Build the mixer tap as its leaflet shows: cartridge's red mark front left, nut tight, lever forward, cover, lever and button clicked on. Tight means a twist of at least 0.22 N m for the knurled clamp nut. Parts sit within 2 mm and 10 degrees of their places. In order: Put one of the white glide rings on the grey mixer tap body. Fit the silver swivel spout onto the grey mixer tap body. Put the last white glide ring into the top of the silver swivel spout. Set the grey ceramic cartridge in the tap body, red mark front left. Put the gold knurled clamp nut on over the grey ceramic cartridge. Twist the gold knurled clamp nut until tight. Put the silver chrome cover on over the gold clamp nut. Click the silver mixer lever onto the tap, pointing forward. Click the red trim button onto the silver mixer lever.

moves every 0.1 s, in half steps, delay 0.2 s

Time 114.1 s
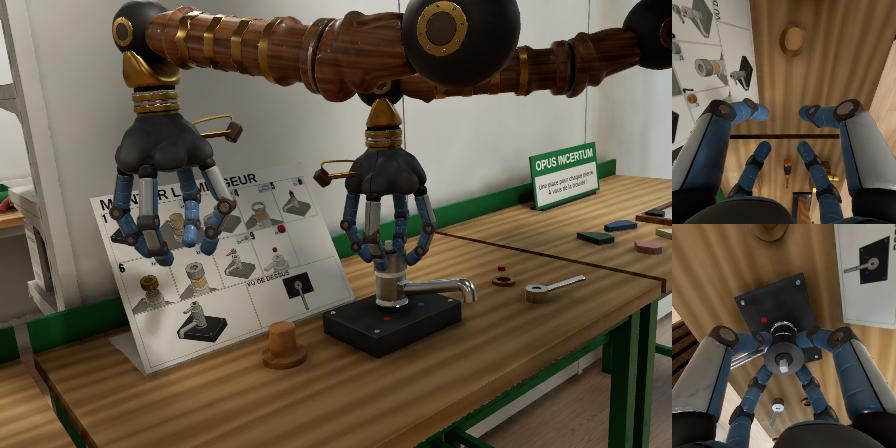C514 R517572488500600500542500591055t500463679i537500679m500537679r463500679e621491476 L441551447500600500599500489065t500543679i543500678m500458679r457500679e531490396

R506460502500498500500r493500500
R513448503500492500500
R529448506501486498500r498500500
R558462515500472497500
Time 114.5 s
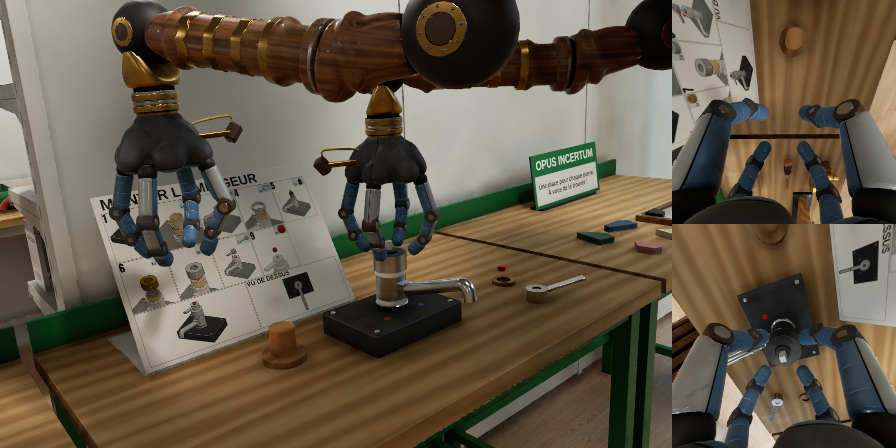C514 R517566489499600501540500592067t500457679i543500679m500543679r457500679e621491476 L440551447500600500599500489065t500543679i543500678m500458679r457500679e531490396

R584478524498458499500
R599494525500450500500
R600506527501448498500
R600516527501450498500
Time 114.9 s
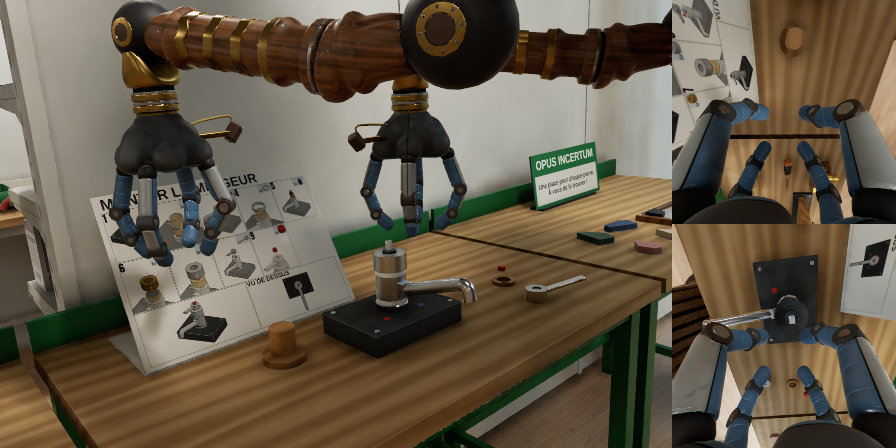C514 R534559493499600500511500599069t500456679i544500679m500544679r456500679e635493464 L441551447500600500599500489065t500543679i543500678m500458679r457500679e531490396

R599524528501450498500
R597530527501450498500
R597532527501450498500
R595538527501452498500
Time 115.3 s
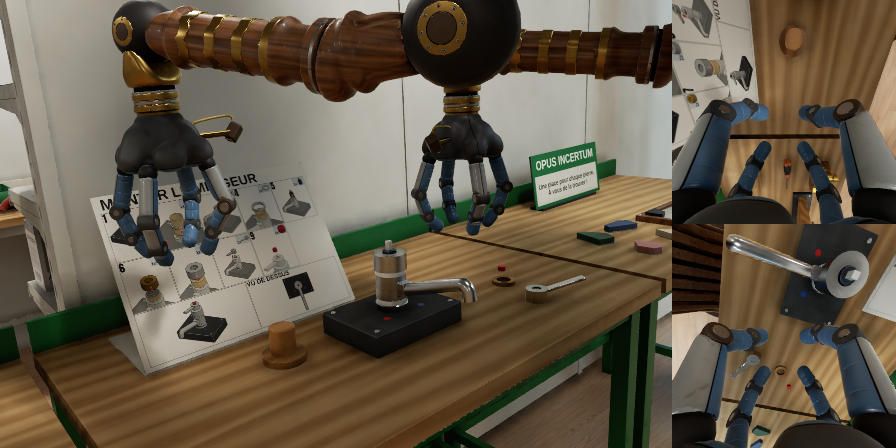C514 R553563499499600500477500597069t500456679i544500679m500544679r456500679e645493454 L441551447500600500599500489065t500543679i543500678m500458679r457500679e531490396

R592544525501454498500
R587552524501458498500e530490470
R579560522501460498500
R564568517501468498500
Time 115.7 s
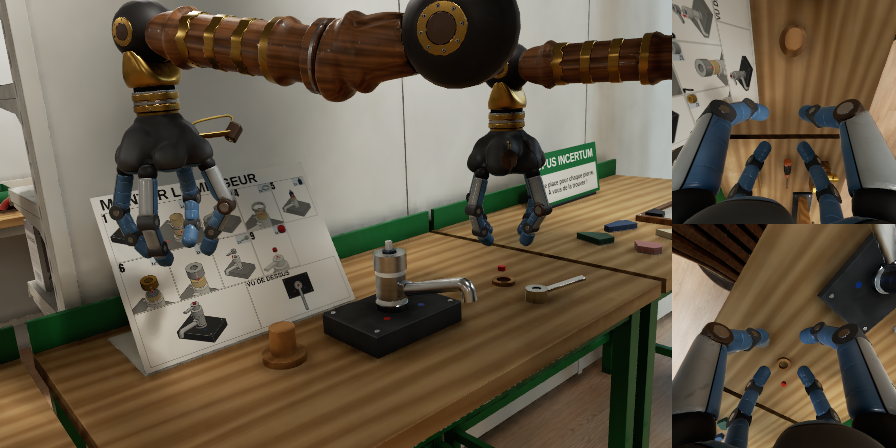C514 R573572505499600499443500582069t500456679i544500679m500544679r456500679e656491444 L441551447500600500599500489065t500543679i543500678m500458679r457500679e531490396

R549568513501476498500
R530552507503486500500
R513532503
R503516500
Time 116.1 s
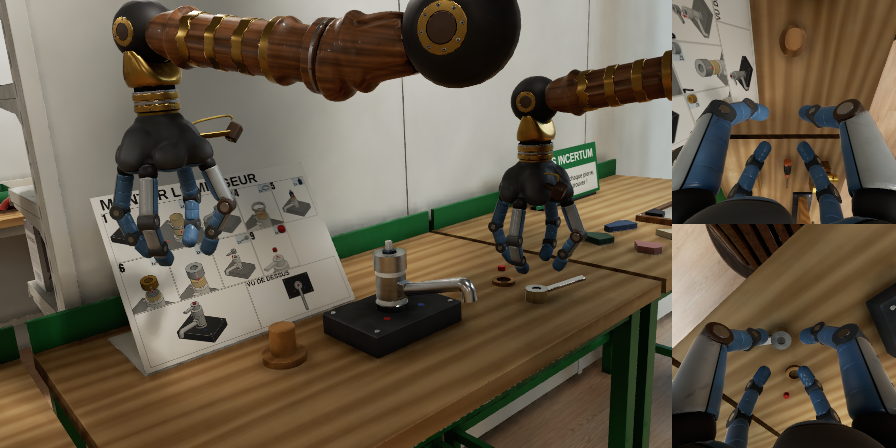C514 R586587509500600500426500567069t500456679i544500679m500544679r456500679e660489441 L441551448500600500599500489065t500543679i543500678m500458679r457500679e531490396

R501504498500500500500
R501500498
hold
hold
hold
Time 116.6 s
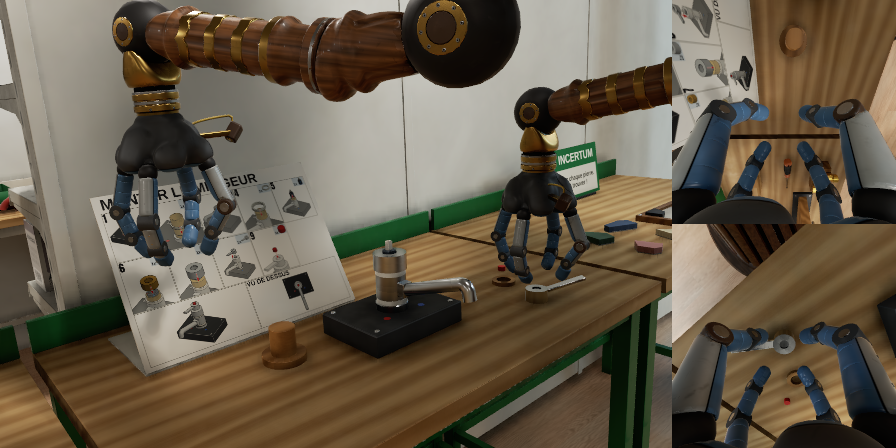C514 R586590509500600500426500567069t500456679i544500679m500544679r456500679e660489442 L441551447500600500599500489065t500543679i543500678m500458679r457500679e531490396

hold
hold
R501498498
hold
R501500498
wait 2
R501514498
R501528498
R503536500
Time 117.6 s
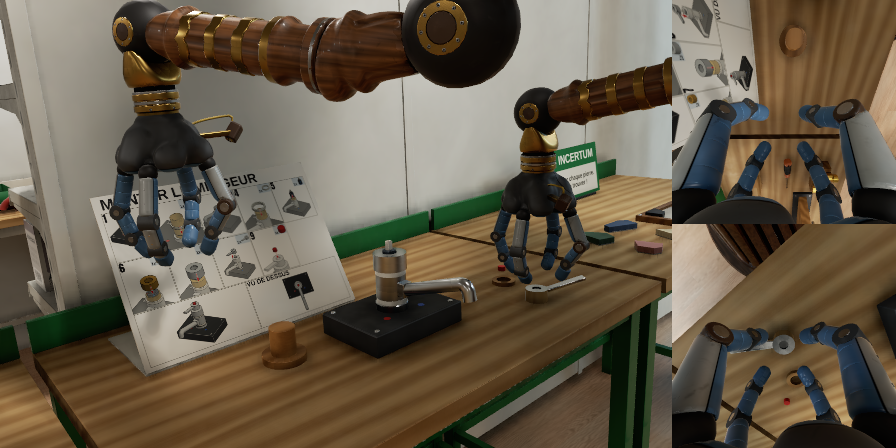C514 R586590508500600500426500567069t500456679i544500679m500544679r456500679e660489442 L441551447500600500599500489065t500543679i543500678m500458679r457500679e531490396

R503536500
R503530500
R501522498
R501512498
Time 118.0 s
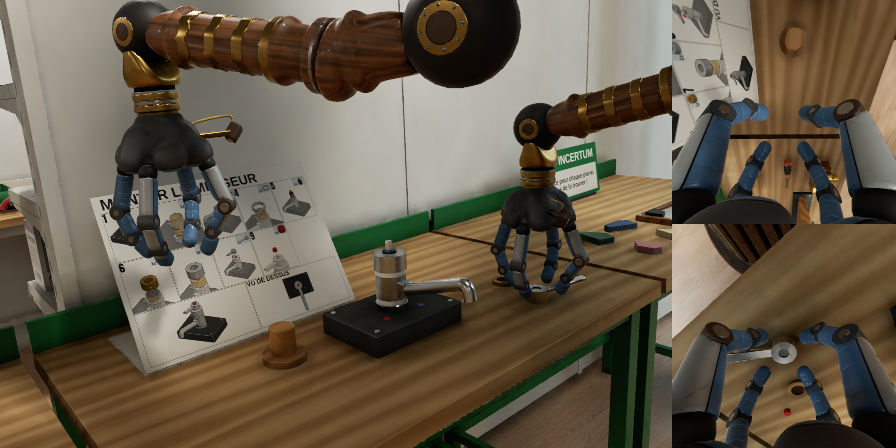C514 R586597508500600500426500567069t500456679i544500679m500544679r456500679e658490443 L441551447500600500599500489065t500543679i543500678m500458679r457500679e531490396

hold
hold
Rt500503500i497500500m500497500r503500500
Rt500505500i495500500m500495500r505500500
Rt500505500m500495500r505500500
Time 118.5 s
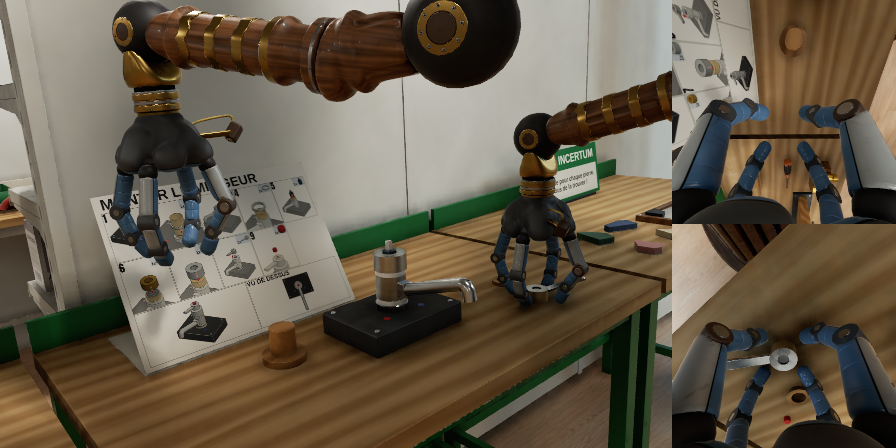C514 R586600508500600500426500567069t500456679i544500679m500544679r456500679e658490444 L441551447500600500599500489065t500543679i543500678m500458679r457500679e531490396

Rt500505500i495500500m500495500r505500500
Rt500505500i495500500m500495500r505500500
Rt500505500i495500500m500495500r505500500
Rt500505500i495500500m500495500r505500500
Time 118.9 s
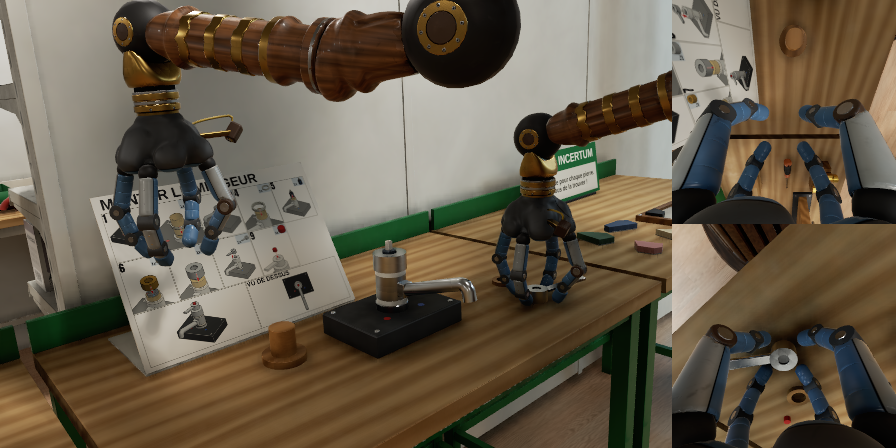C514 R586600508500600500426500567058t500461679i539500679m500539679r461500679e658490444 L441551447500600500599500489065t500543679i543500678m500458679r457500679e531490396

Rt500505500i495500500m500495500r505500500
Rt500505500i495500500m500495500r505500500
Rt500505500i495500500m500495500r505500500
Rt500505500i495500500m500495500r505500500
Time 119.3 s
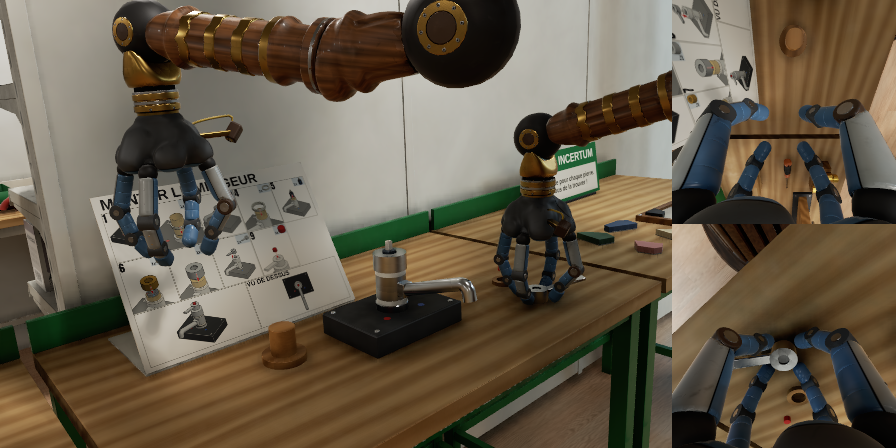C514 R586600508500600500426500567045t500469679i533500679m500533679r467500679e658490444 L441551447500600500599500489065t500543679i543500678m500458679r457500679e531490396

Rt500505500i495500500m500495500r506500500
Rt500500499i495500500m500494500r506500500
Rt500499500i495500500m500499500r500500499
Rt500506497i493500497m500493496r508500496
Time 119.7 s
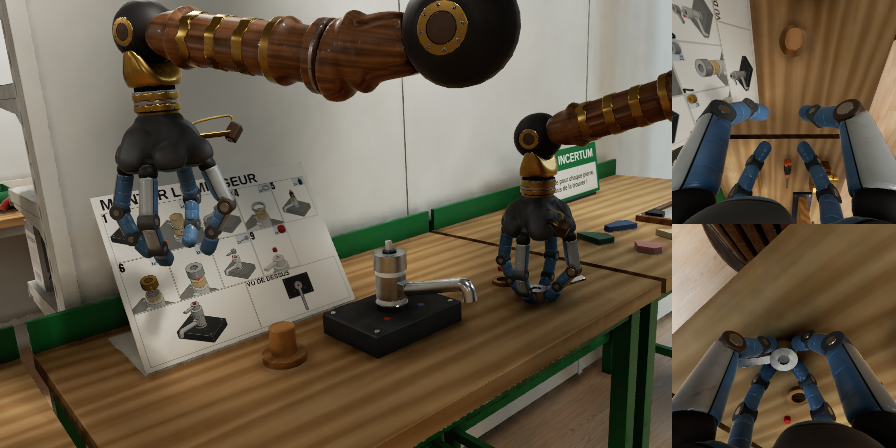C514 R586600508500600500426500567036t500473679i528500679m500529679r471500680e658490444 L441551447500600500599500489065t500543679i543500678m500458679r457500679e531490396

Rt500515494i483500490m500482490r519500490
Rt500517492i479500488m500477488r524500488
hold
hold
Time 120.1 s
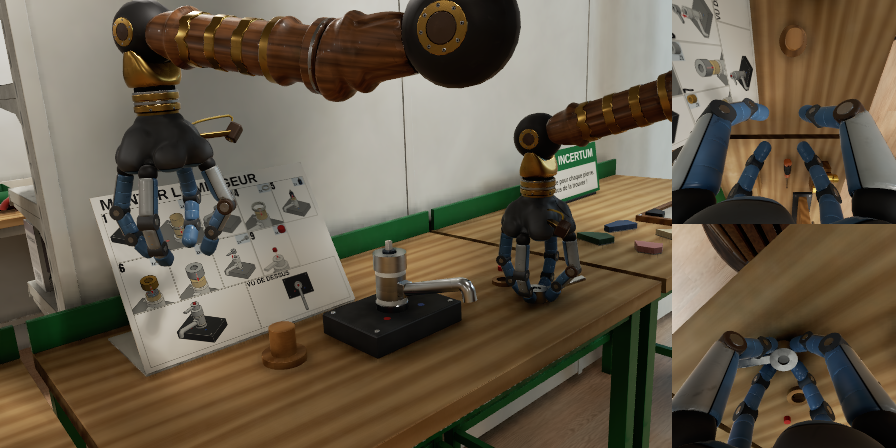C514 R586600508500600500426500567033t500474679i525500678m500527679r473500679e658490444 L441551447500600500599500489065t500543679i543500678m500458679r457500679e531490396

Ri480500489
R500496500
R497478497500502500500
R488456495500506500500
R466440490500514500500
R443430484500522500500t500516492i478500488m499477488r524499487
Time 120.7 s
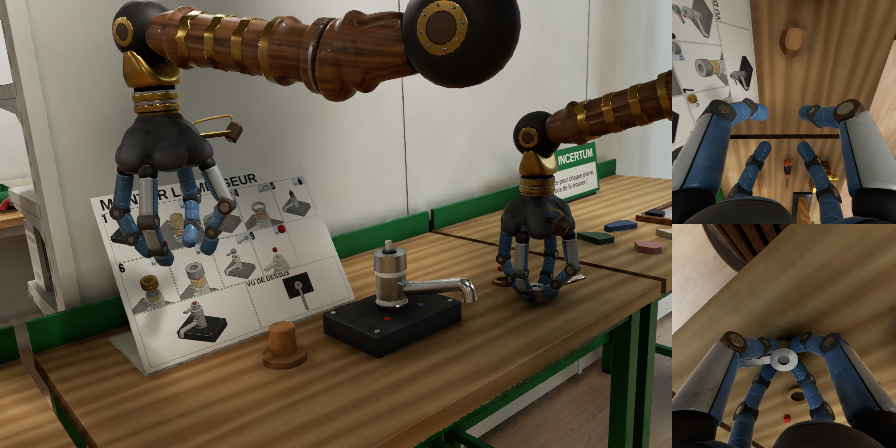C514 R585598508500600500426500567033t500474679i525500678m500527679r473500679e658490444 L441551448500600500599500489065t500543679i543500678m500458679r457500679e531490396

R429430479501528498500t500518491i475500486m499474486r527499485
R423434477500532500500t500520489i473500484m499471483r530499483
R418438476498534499500t500521489i472500483m500470483r531500482
R416442476498534499500
